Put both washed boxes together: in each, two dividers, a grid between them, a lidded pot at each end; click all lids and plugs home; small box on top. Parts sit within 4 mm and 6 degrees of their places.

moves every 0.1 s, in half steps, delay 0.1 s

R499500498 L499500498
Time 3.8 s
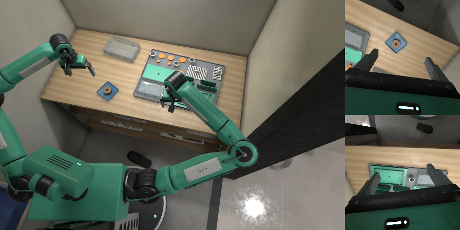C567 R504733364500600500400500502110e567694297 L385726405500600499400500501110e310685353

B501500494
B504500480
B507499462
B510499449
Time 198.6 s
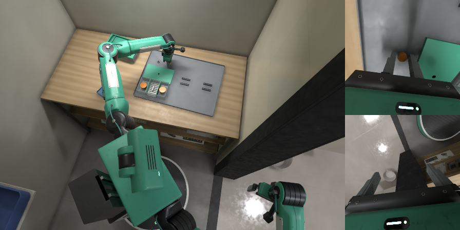C567 R594733260500600500411500545110e579694169 L494801476500600500473500404020e415721434

hold
L499498498
L499490498
L499482498
L499478498
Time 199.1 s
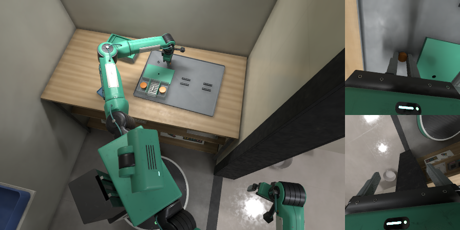C567 R594733260500600500411500545110e579694169 L494800476500600500473500404020e415721434

L497478499
L498486501
hold
L499500498
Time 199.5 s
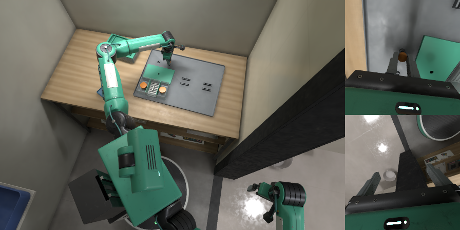C567 R594733260500600500411500545110e579694169 L494795476500600500473500404020e414720433

hold
L496498496
L485494483500502500500
L472490467
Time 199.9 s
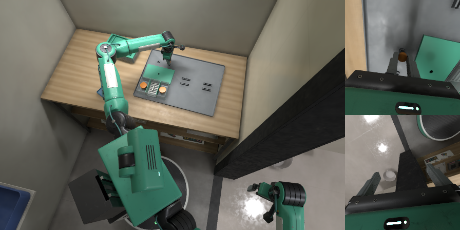C567 R594733260500600500411500545110e579694169 L494795476500600500473500404020e414720433

L458488452
L448490441
L446494435498502501500
L448498441
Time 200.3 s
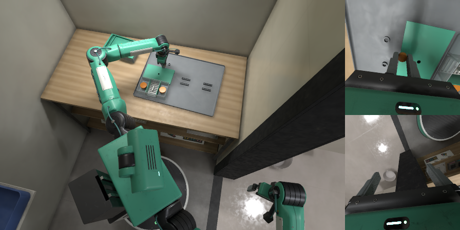C567 R594733260500600500411500545110e579694169 L483793463500600501472501404020e398724428

L458500452
L469504464
L483504479
hold
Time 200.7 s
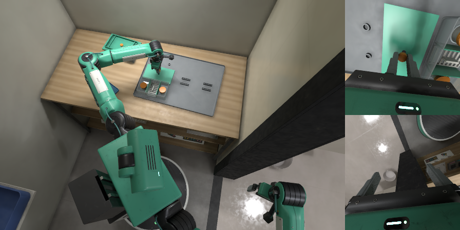C567 R594733260500600500411500545110e579694169 L476793456500600500471500404020e390727423

hold
hold
L499504498
L499508498
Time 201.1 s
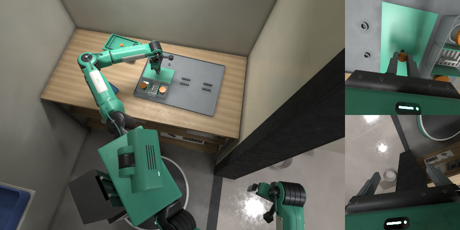C567 R594733260500600500411500545110e579694169 L476793456500600500471500404020e390727423

L497512499
L497512499
L497512499
L499512498
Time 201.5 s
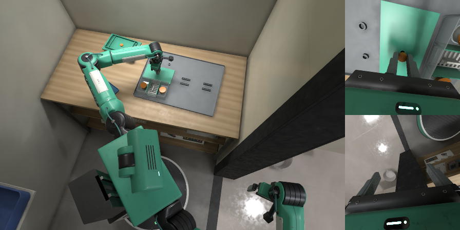C567 R594733260500600500411500545110e579694169 L476795456500600500471500404020e390727423

L499512498
L499512498
L499512498
L499512498
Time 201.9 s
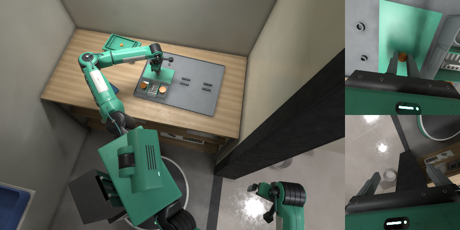C567 R594733260500600500411500545110e579694169 L476798456500600500471500404020e391727424

L497510499
hold
hold
hold
L499502498500500500510
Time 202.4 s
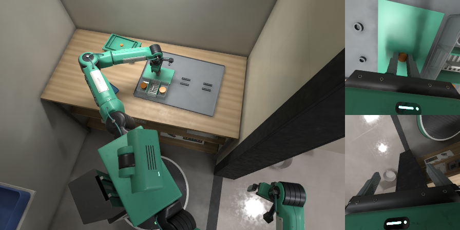C567 R594733260500600500411500545110e579694169 L476799456500600500471500404020e391727424

hold
L500498500
L500482504497500499500
L503462510494500501540
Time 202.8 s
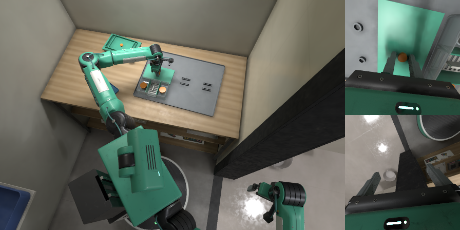C567 R594733260500600500411500545110e579694169 L476799456500600500471499404030e391727424

L505460520490500503540
L508468530485502505526
L507484523488502504500
hold
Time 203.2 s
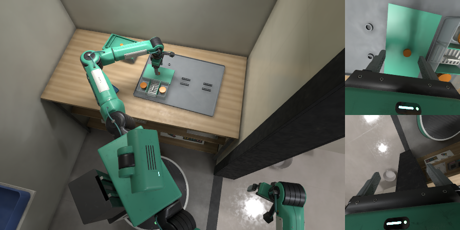C567 R594733260500600500411500545110e579694169 L478791461497600491471491405077e397725427

L497500499
L497500499500498500500
hold
L499502498500500500500
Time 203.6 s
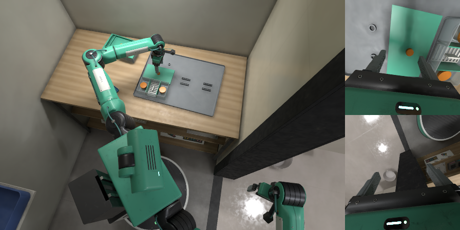C567 R594733260500600500411500545110e579694169 L478791462497599490471490405077e397725427

L499518498
L497538499
L498544501
L499540498
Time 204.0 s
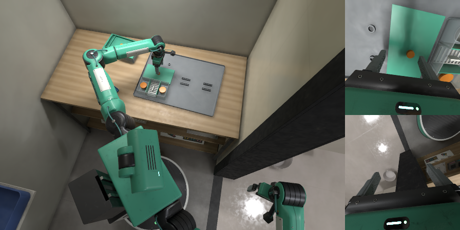C567 R594733260500600500411500545110e579694169 L478795461497599490471490405077e397725427

L499524498
L499510498
hold
hold
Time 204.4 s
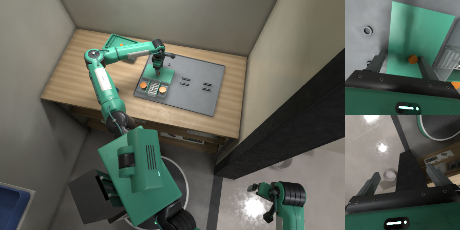C567 R594733260500600500411500545110e579694169 L478800462497599490471490405077e398725427

L499500498500500500460
L499500498500500500460
L499500498500500500460
L500502500500500500460
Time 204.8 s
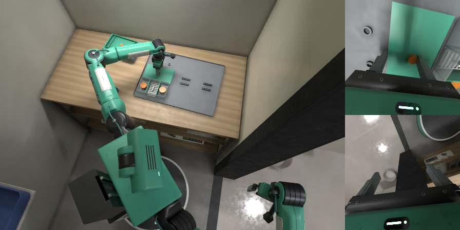C567 R594733260500600500411500545110e579694169 L478800461497599490471489405068e398725427

L500502500500500500460
hold
hold
hold
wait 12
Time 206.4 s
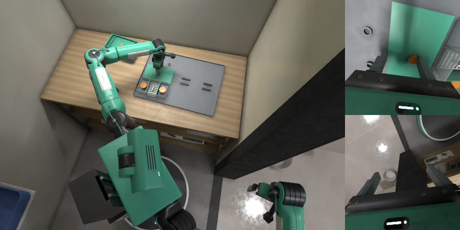C567 R594733260500600500411500545110e579694169 L478800461497599489471489405068e398725428

hold
hold
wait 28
L497494499
L497480499
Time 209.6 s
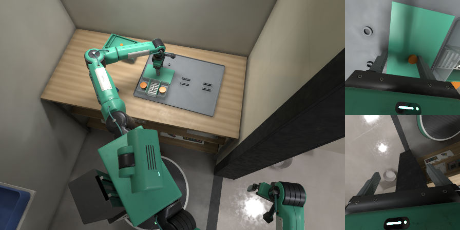C567 R594733260500600500411500545110e579694169 L478800462497599490471489405068e398725428

L499460498
L499440498
L499432498
L499440498
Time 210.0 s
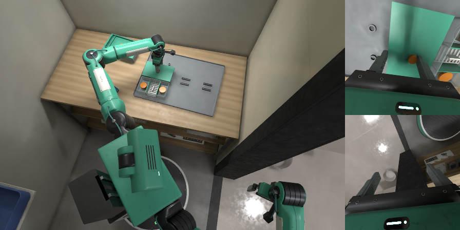C567 R594733260500600500411500545110e579694169 L478789462497599490471490405068e396725427

L499456498
L499478498
hold
hold
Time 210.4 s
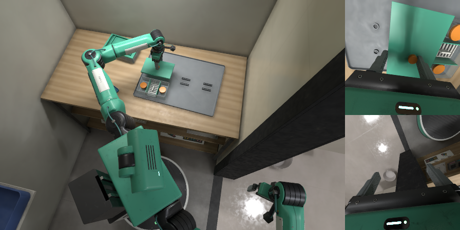C567 R594733260500600500411500545110e579694169 L478783462497599490471489405068e396725427

L497500499
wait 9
L494490474
L489480450500498500500
L488480444
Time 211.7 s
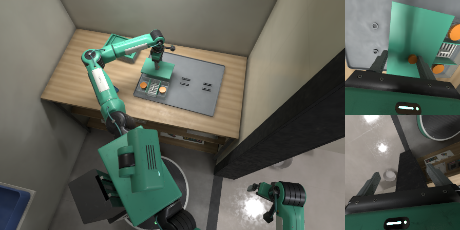C567 R594733260500600500411500545110e579694169 L477781458497599490471489405068e393726425

L489486450500498500500
L494494470
hold
L499500498
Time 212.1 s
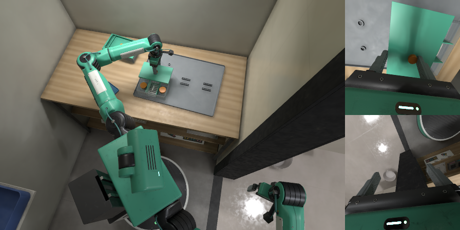C567 R594733260500600500411500545110e579694169 L475779450497599490473490404068e390727423

hold
hold
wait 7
L491504478497500499500
L482510455496498497500
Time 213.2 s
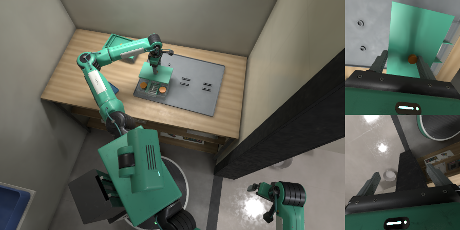C567 R594733260500600500411500545110e579694169 L475779450497599490473489404068e390727423

L475516436494498496500
L472518429492500497500
L476520438
L483520457495500498500
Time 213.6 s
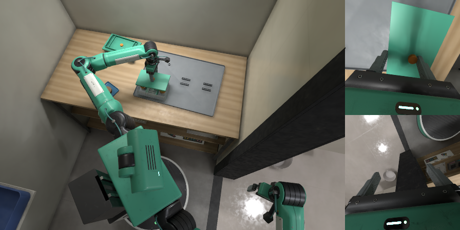C567 R594733260500600500411500545110e579694169 L470783435499599486473486405068e381729417

L492520475
L500516487
L505510488
L508504485
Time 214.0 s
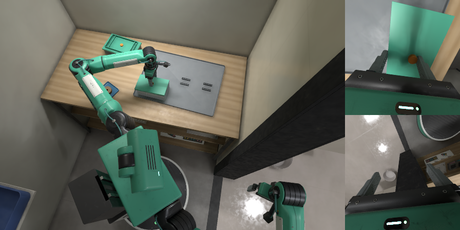C567 R594733260500600500411500545110e579694169 L470786431500599484473484405068e380730416

L505504487503500501500
L501508493507500501500
L500510496508500503500
L499508498508500503500
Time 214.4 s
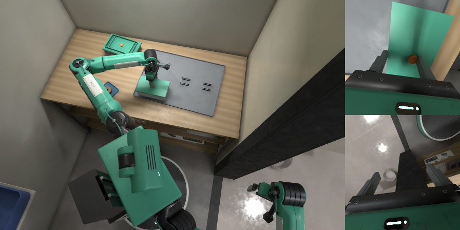C567 R594733260500600500411500545110e579694169 L470787430499599488473488404068e381729417

L499508498
hold
L497504499
hold
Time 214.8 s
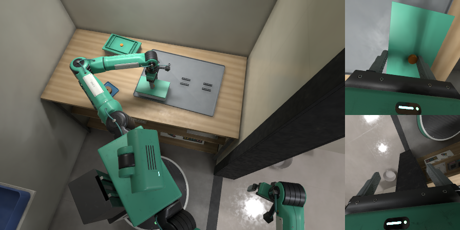C567 R594733260500600500411500545110e579694169 L470788430498599490473489404068e381729417

hold
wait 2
L499508498
L499516498
L499522498
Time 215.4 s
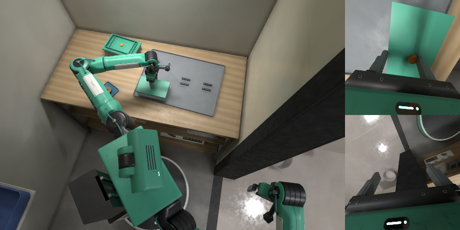C567 R594733260500600500411500545110e579694169 L470789430498599490473490404068e381729417

L500528500
L499534498e504508500
L497538499
L497538499
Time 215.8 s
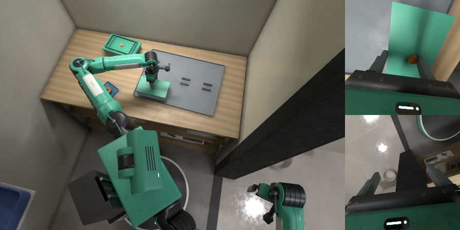C567 R594733259500600500411500545110e579694169 L470789430498600491473491404068e381729417

L497536499
L497518499
L497502499
L499498498
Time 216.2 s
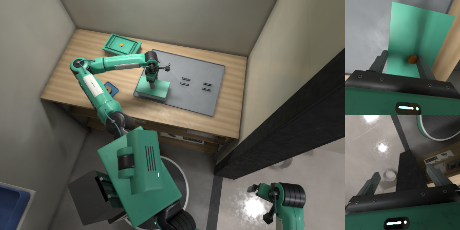C567 R594733260500600500411500545110e579694169 L470789430498599490473490404068e381730417

hold
hold
hold
hold
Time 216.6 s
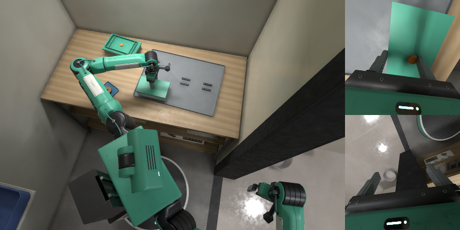C567 R594733260500600500411500545110e579694169 L470789430498599490473489404068e381730417

hold
L497500499500500500510
L497500499500500500509
hold
hold
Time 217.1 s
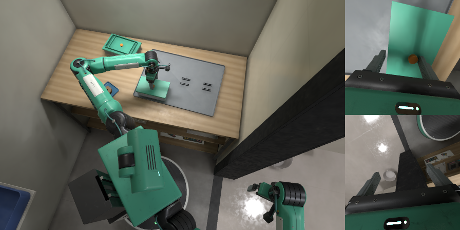C567 R594733260500600500411500545110e579694169 L470789430498599489473489404077e381730417

L499498498502498499500
L499482498502492499500
L498470496502480499500
L497478495503460501500
L496490493503442501460
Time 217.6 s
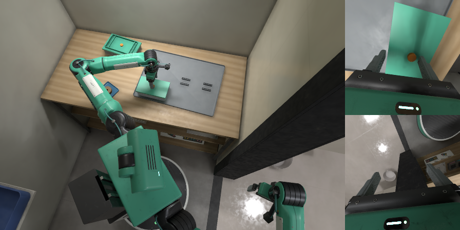C567 R594733260500600500411500545110e579694169 L470785429499600490480490402077e380730416

L497496490503436501460
L497496490504434500460e488508490
L497498490504434500460e491510491
L496498488503434501469e492506493
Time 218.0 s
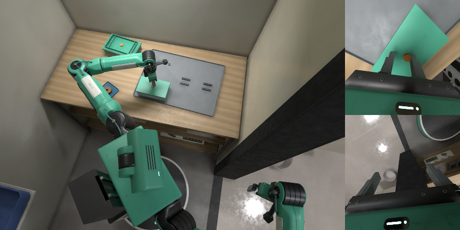C567 R594733260500600500411500545110e579694169 L470783428502600494532494405020e377732414

L495498489504434503500e496500496
L496500491504434503500e498504496
L497498490504432503500
L497498490502432504500
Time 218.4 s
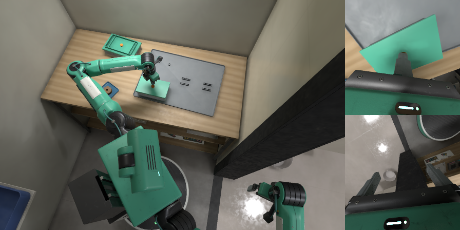C567 R594733260500600500411500545110e579694169 L469783426503600498569497427000e376732413

L496500488500434504500
L496498491502440504500
L497500495501464502500
L498500496
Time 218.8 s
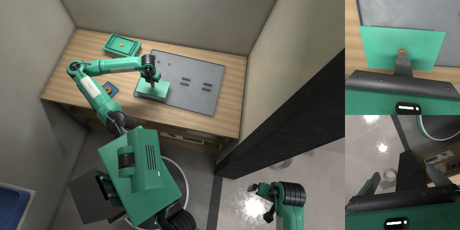C567 R594733260500600500411500545110e579694169 L469782424500600500596500471000e377731414

L499502498500498500500
hold
hold
L498514501
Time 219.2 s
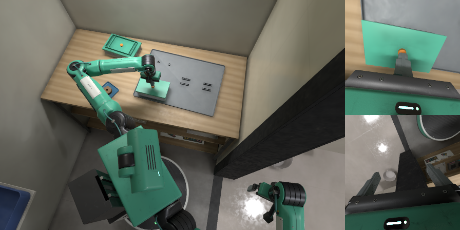C567 R594733260500600500411500545110e579694169 L469782424500600500596500473000e377731414

L496526502
L496528502
L498522501
L500522500
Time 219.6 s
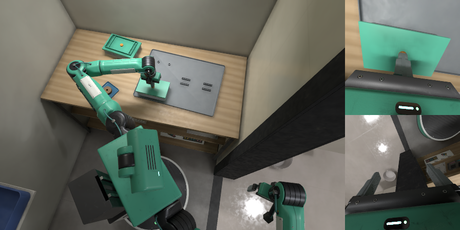C567 R594733260500600500411500545110e579694169 L469786424500600500596500473000e377731414

L499526498e500506500
L499528498
L499524498
L497510499
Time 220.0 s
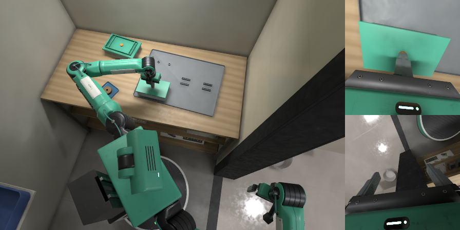C567 R594733259500600500411500545110e579694169 L469786424500600501596500473000e377731414

L497494499
L499492498
L499494498
hold
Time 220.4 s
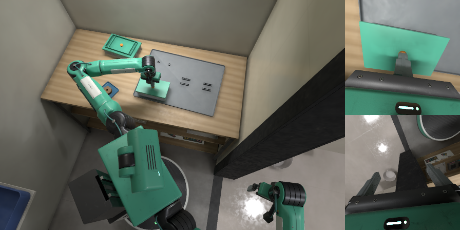C567 R594733260500600500411500545110e579694169 L469785424500600500596500473000e377731414

hold
L499500498500500500531
L499500498
hold
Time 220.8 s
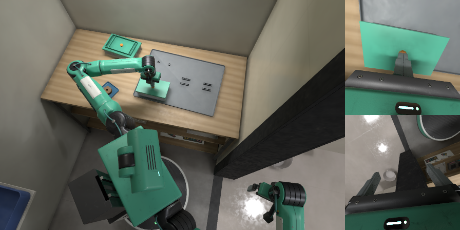C567 R594733260500600500411500545110e579694169 L469785424500600500596500473021e377731414

hold
hold
L499512498
L499520498
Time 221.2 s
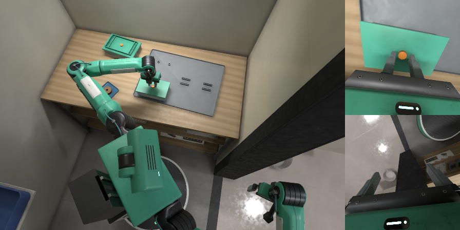C567 R594733260500600500411500545110e579694169 L469785424500600500596500473031e377731414

L500518500
hold
hold
L497500499500500500469
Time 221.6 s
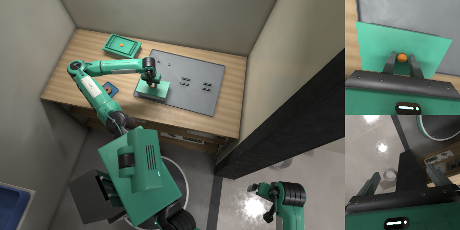C567 R594733260500600500411500545110e579694169 L469788424500600500596500473031e377731414

hold
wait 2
L499500498
L499492498
L499480498
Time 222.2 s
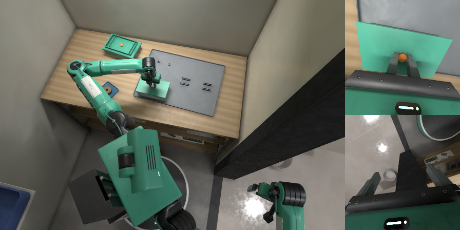C567 R594733260500600500411500545110e579694169 L469788424500600500596500473020e377731414

L499470498
L499468498
L499476498
hold
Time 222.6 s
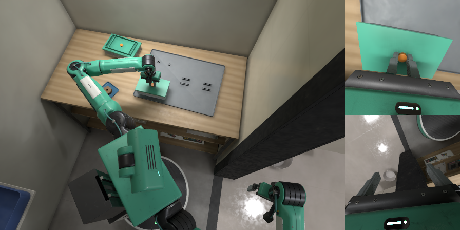C567 R594733260500600500411500545110e579694169 L469782424500600500596500473020e377731414

hold
hold
L485480519500502500500
L472462543e485512487
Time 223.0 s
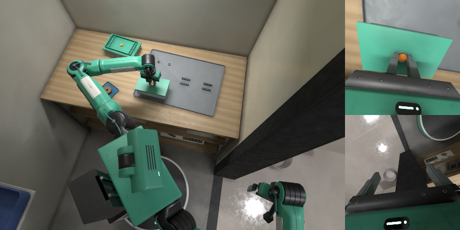C567 R594733260500600500411500545110e579694169 L469781424500600500596500473020e376731413

L460454562500502500500e484514486
L452452575500504500500e484514486
L446452585e490510489
L445454587502504499500e495504494
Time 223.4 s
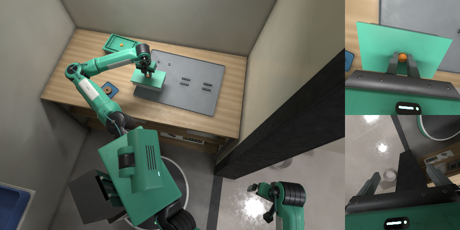C567 R594733260500600500411500545110e579694169 L461772437500600499596500471020e374734411

L444456586503504501500e496502497
L444458586e504498504
L445470587501504502500e509494509
L444482590e509494509
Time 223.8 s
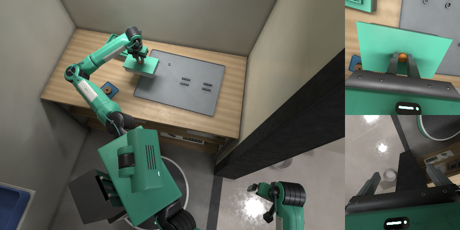C567 R594733260500600500411500545110e579694169 L450763456500600500595500469020e373734410

L443488593503504501500e512494512
L442492594503504501500e517490516
L440496595503504501500e521490519
L442498594502504499500
